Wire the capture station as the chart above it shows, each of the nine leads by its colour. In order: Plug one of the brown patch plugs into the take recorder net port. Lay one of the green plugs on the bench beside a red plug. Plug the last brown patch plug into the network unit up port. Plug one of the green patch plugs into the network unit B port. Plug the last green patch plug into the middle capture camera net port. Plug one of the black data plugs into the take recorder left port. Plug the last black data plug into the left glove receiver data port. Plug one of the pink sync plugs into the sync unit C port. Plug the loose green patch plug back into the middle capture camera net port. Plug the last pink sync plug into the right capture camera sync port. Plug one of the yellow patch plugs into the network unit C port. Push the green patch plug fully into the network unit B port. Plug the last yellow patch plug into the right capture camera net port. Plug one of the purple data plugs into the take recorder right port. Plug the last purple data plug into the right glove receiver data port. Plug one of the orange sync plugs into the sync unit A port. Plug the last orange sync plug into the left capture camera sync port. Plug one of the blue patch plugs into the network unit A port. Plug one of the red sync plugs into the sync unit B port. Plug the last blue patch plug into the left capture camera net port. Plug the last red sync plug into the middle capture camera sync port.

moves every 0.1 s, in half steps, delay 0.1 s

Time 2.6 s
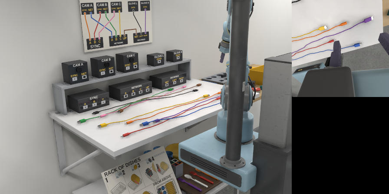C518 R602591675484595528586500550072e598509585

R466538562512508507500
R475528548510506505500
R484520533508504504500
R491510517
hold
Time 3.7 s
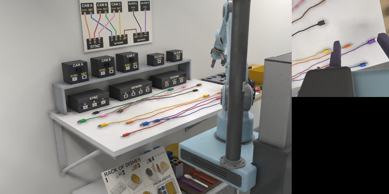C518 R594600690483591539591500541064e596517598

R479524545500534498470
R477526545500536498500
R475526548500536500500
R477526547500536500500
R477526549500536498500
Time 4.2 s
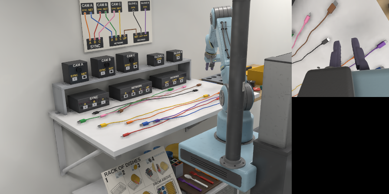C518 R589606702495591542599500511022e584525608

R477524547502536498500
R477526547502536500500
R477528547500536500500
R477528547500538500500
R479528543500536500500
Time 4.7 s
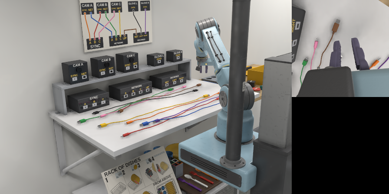C518 R582614716510591541597500477022e568539619

R484532535500536498500
R488540527500536498500
R491544515502532500500
R498544506502530500500
R500534502500522500500
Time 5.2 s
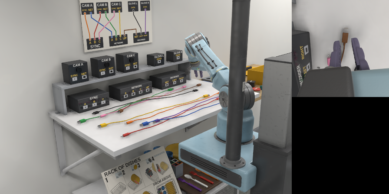C518 R578623724523591535584500446022e559558627

R500526500500516500500
R502512500
hold
hold
R500506500500506500500
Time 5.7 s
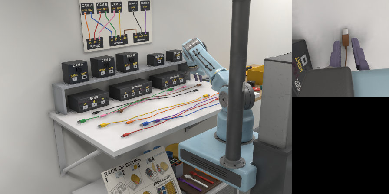C518 R578629725528590533576500435022e557563629

R500516500500514500500
R500524500500516500500
R500526500500514500500
R500526498
R500524500
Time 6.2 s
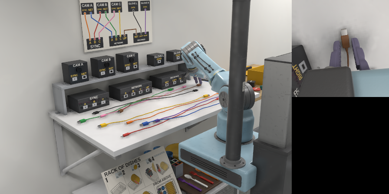C518 R578633724531591529569500428022e556568630

R500512500
hold
R500502500
R500502500500500500478
hold
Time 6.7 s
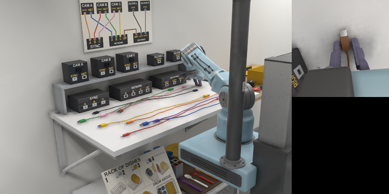C518 R578636724531590529569500427022e555570631

hold
hold
hold
hold
R498496500498498500500
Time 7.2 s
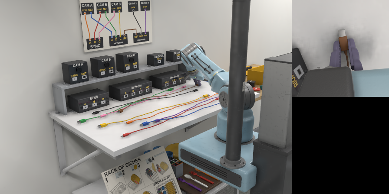C518 R578636724531590529568500427014e555570631

R494484498498492500500
R486476497500484500500
R476478495502474500500
R468488494500468500500
R465494492500464500500
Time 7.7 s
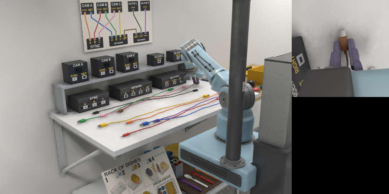C518 R574633724526591533579500439014e555565629

R463498492500462500500
R461500492500460500500
R461500490500462502500
R463500488500462502500
R461498486500462500500
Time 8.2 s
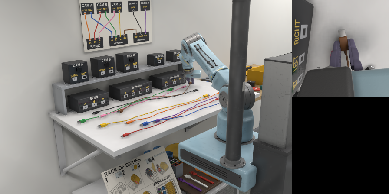C518 R564632721513591540596500470014e555556625

R461500482500462500500
R461500480500462500500
R463498478500462502500
R461500476500462502500
R463498476500464500500
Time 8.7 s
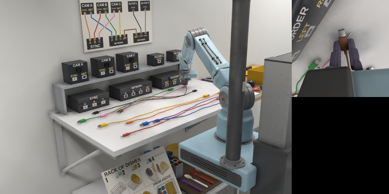C518 R553632716497590542600500507014e560549623

R460500472498462500500
R460498470498462500500
R460498470500462500500
R460500470500462502500
R462500472500464502500
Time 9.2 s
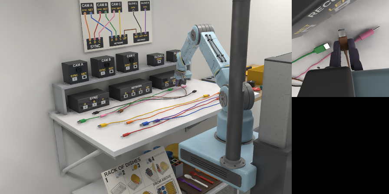C518 R542632709483591538591499542014e566544621

R466500474500466500500
R467500482500472500500
R472500496500482500500
R482500503500490500500
R492500502
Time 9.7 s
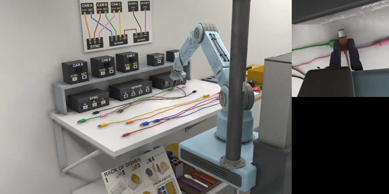C518 R533632705474591533578499563014e569543622

hold
R500500500
hold
R498500502
R496500504
R494500506
R492498506
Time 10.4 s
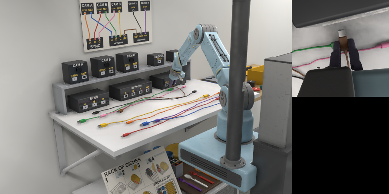C518 R532632705473591533577500564014e569544622

R492500508
R492500508
R494500506
R494500506
R494500506
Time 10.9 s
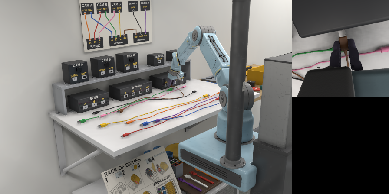C518 R530631707473591533577500564014e567546623

R492500506
R492500508
R493500510500498500500
R491502511
R491502511
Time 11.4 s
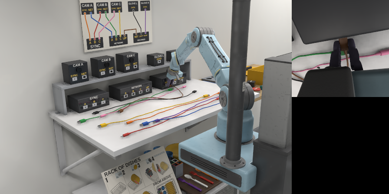C518 R529631709474591532577500564014e566548624

R489502513
R487502515
hold
hold
R494502506
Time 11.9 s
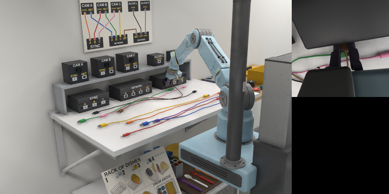C518 R528631710474591532577500564014e565550625

R496502504502500502510
R496502504500500502507
R500502502500500500500
hold
R502496498
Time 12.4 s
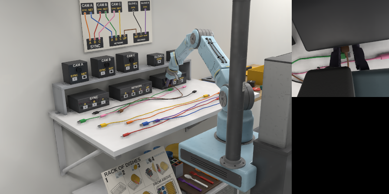C518 R528632710473591532577500564022e565550625

R502480494
R505460488500496500500
R516444469500488500500
R521440449500478500500
R498448428500472500500
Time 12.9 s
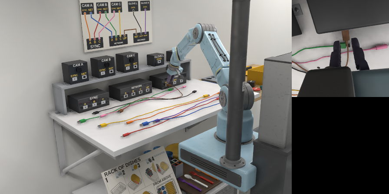C518 R530622705472591531573500569022e568543621

R463466416500468500500
R437486414498468500500
R429498416498470500500
R423502418500470500500
R423502418500470500500
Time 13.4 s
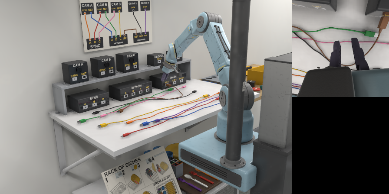C518 R517616683464591521550500586022e571530612

R423502418498472500500
R423502420498472500500
R423502418500472500500
R425502420500472500500
R425502418500472500500
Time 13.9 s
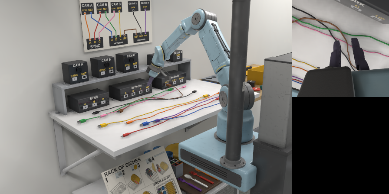C518 R495617661460591511525500597022e564527606

R425502418500472502500
R427500422498472500500
R425500420498472500500
R425502420500474500500
R425502418500472500500
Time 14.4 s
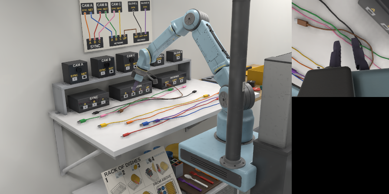C518 R474617640458591499499500600022e554527603

R423502418500472500500
R427502420500472500500
R425502420500472502500
R425502420500472500500
R425502420500472500500
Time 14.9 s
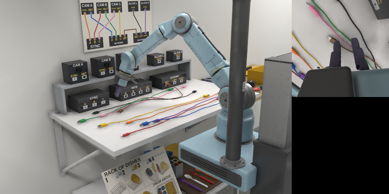C518 R453618618460591488472500596022e541530599

R425502418498472500500
R427502422498474500500
R427502420500472502500
R425502418500472502500
R427508422500472500500
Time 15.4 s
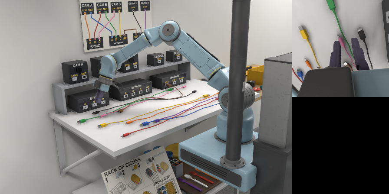C518 R432618595464591478447500585022e525538593

R440526433500474500500
R453544447500478500500
R474546473500486500500
R491538490500492502500
R500520498500496502500
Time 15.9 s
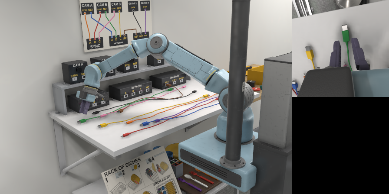C518 R419627582470591471432501573022e511551588

R500508500
hold
hold
R498510500500506500500
R496520500500510500500
R496524500
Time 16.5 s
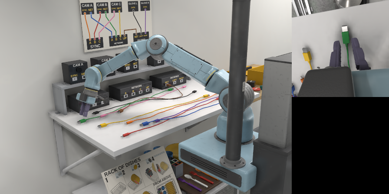C518 R419630582469591471432500574022e510553589

R498524500500504500500
R498522500
R500520500
R500512500
hold
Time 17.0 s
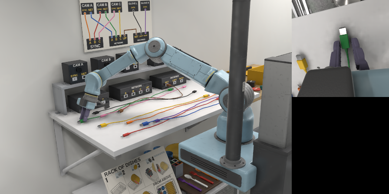C518 R418636582468591472435500576022e508556589

hold
R500500500500500500478
hold
hold
hold
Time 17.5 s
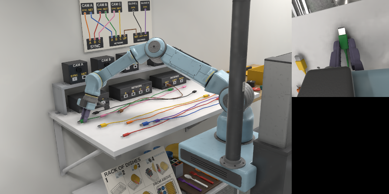C518 R419636582468591473435500576015e508556589

hold
hold
R500498498
R500482494
R499462488500498500500
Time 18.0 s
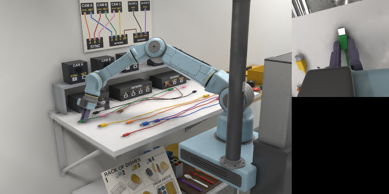C518 R419636582468591473435500576014e508556589

R498438474
R498420460500496500500
R497408450500494500500
R499406448
R505406446500496500500
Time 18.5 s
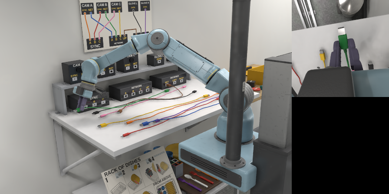C518 R418616572469591472433500574014e511546583

R515410441500494500500
R528418438500494498500
R540424434500494498500
R556438435500494500500
R568450436500494500500
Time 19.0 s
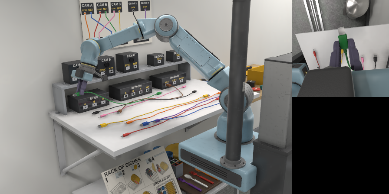C518 R425593555470591470429500570014e518531573

R578464437498494500500
R584476437498494500500
R591484441500494498500
R593490444500494498500
R593492446
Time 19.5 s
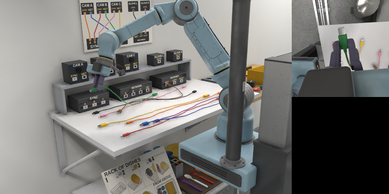C518 R448585537472591468425500567014e536514565

R593496444500496500500
R581522451500492500500
R560554466500492498500
R521580491500494498500
R485594511500494500500
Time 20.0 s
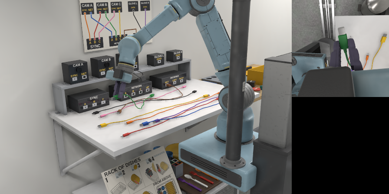C518 R467590526474591467422500563014e551505559

R465600526500494500500
R464600528500496500500
R463598526500496502500
R463598526500496502500
R467588524
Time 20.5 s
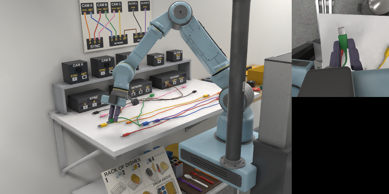C518 R459620532476591465419501559014e531518569

R475576520502498500500
R485554513
R494538506500500500510
R498518502500500502509
hold
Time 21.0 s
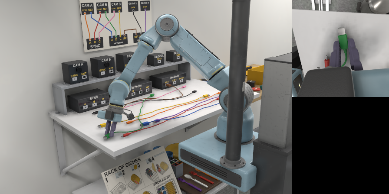C518 R455636535476591465418501558017e519530574

R500500500500500500500
R500496500
R502484500
R502470498
R500466500
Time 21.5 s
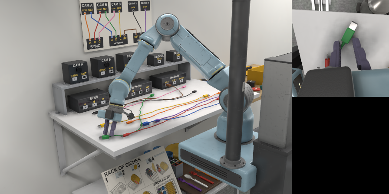C518 R455634535476591465418500558024e520530574

R498470502
R498482502
hold
R500500498
hold
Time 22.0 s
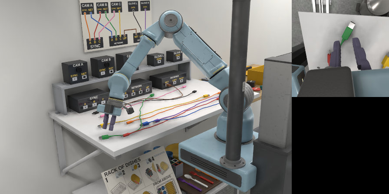C518 R455628535476591465418500558024e523527574

hold
hold
R501488514500498500500
R502476532500494500500
R505466554500492500500
R506464570500490500500
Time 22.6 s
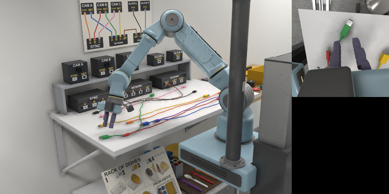C518 R455626539476591465417500556024e525526576

R507470588500486500500
R508482598498486500500
R506492604498486500500
R508496606500486500500
R508498602500486500500
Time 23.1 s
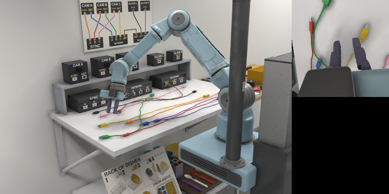C518 R457619563481591462411500546024e534528590

R508498604500486500500
R508500604500484500500
R508500602500484500500
R508502604500486500500
R508506600500486500500
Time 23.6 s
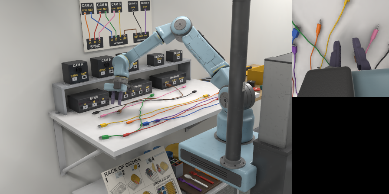C518 R460619591486591460405500532024e539536604

R507524584500488498500
R504542564500490498500
R502546534500492500500
R501538512
R500520500500498500500
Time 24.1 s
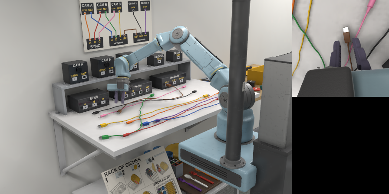C518 R462626611491591458402500522024e538547612

hold
R500500500
hold
R500502498
R495512488500502500500
R491520481500504500500
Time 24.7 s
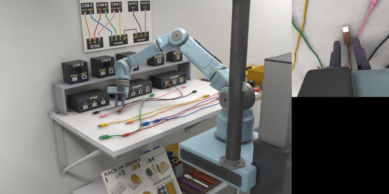C518 R462629611491591458402500521024e538549613

R491526483
R495528490
R500524500
R503518510
R503508516
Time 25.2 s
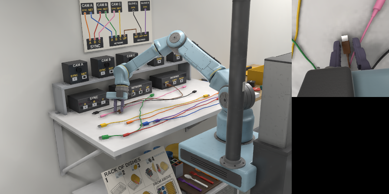C518 R460635608491591458403501523024e536552613

R503504518
R503500512502502500500
R502500506
hold
hold
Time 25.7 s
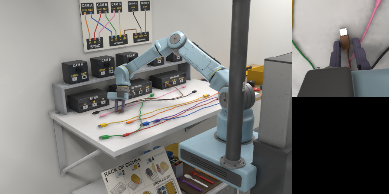C518 R461637611490591459403500523024e536553614

R500500500500500500476
hold
hold
hold
hold
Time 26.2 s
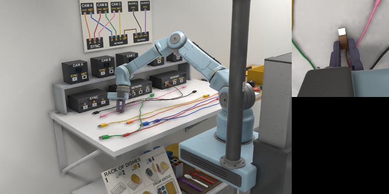C518 R461637611490591459403500524015e536553614

hold
R500490502
R504474506
R511452517
R520434531500502500500
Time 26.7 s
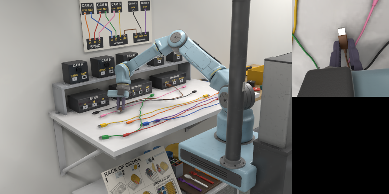C518 R462633612490591459403500523014e537551614

R531434548500510500500
R540450564498520500500
R542472574498530500500
R545488575500536500500
R544498569500536500500
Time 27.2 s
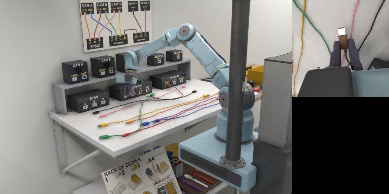C518 R472619628483591461409500541014e548544615

R542502570500536500500
R542500570502536500500
R546498565502538500500
R548498559500538500500
R549498555500536500500
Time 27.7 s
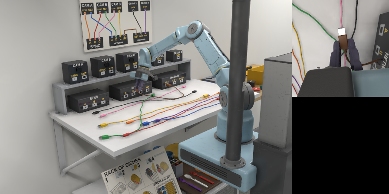C518 R485619647470591470429500570014e559542618

R555496551500536500500
R557492545500536500500
R558490539500538500500
R562492532500538500500
R566490528500536500500
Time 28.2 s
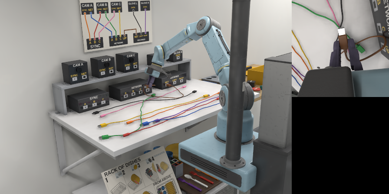C518 R498618658462591480454500589014e571537617

R568488524500536498500
R567486518500536498500
R569486516500536500500
R571486516500536500500
R571486516500538500500
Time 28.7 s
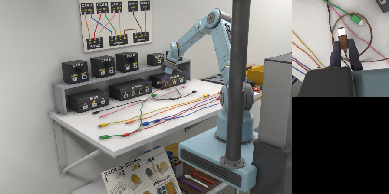C518 R519614664458591496491500600014e582528611

R571486516500538500500
R569486516500536498500
R567488516500536498500
R563488514500536500500
R549496515500536500500
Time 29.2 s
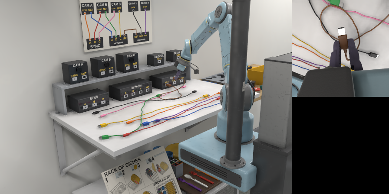C518 R538610668459591511527500596014e590520603

R525504517500536500500
R487518517500536498500
R449532517500534498500
R421542515502530498500
R411546511502524498500
